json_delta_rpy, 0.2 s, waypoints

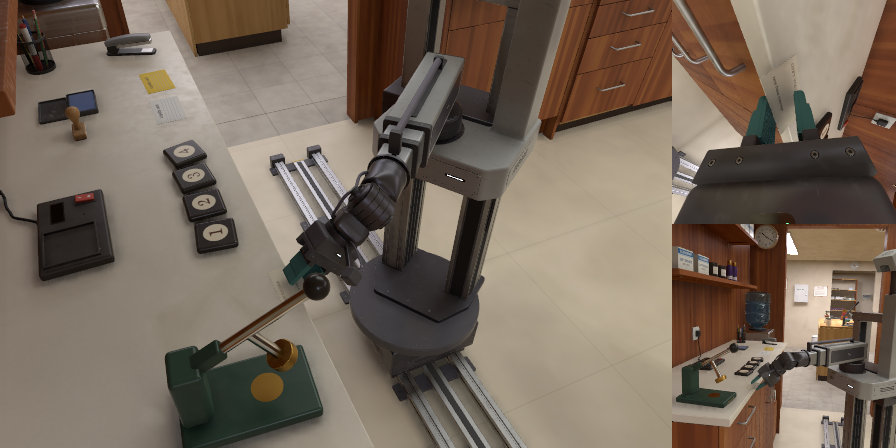R 622 16 921, 64 -42 -65, 54 -35 76, 26. Base. Camera 1130 434 1647, -62 -41 -67, -55 84 0

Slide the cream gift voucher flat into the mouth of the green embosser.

{"arm": {"position": {"x": 0.8, "y": 0.1, "z": 14.1}, "rotation": {"roll": -3.1, "pitch": -4.4, "yaw": 0.1}, "grip": 0.00}}
